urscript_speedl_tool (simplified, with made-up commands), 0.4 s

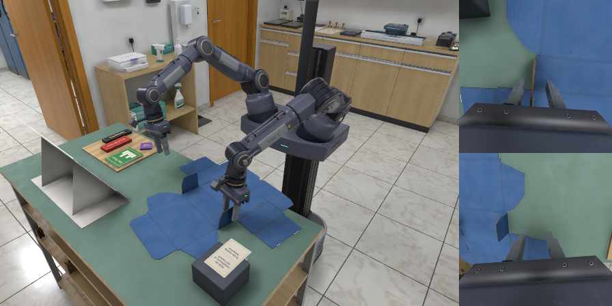R -259 636 1034, 16 97 -16, -71 22 66, 40. L 5 726 777, -11 99 -8, -62 0 78, 40. Base. Camera 770, 0 53 85, 100 0 0

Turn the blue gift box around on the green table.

right: speedl(in_tool([0.038, 0.124, -0.040, -0.24, -0.04, -0.11]), a=5)
right: rq_move(162)
left: speedl(in_tool([0.000, 0.000, 0.005, 0.00, 0.00, 0.00]), a=5)
left: rq_move(254)
set_base([0.000, 0.000, 0.000])
